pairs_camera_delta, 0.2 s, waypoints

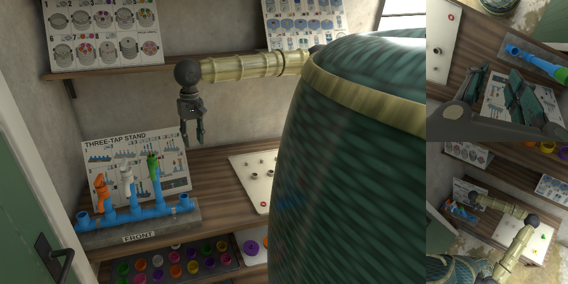R -72 -13 851, 3 87 49, -94 19 -28, 40. Base. Camera 722, -4 -87 -48

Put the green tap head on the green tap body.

position x=+45 y=+2 z=+25 rotation rx=-0.1 ry=-1.5 rz=-1.4 | base forward=+0 left=+0 turn_left=+0.0
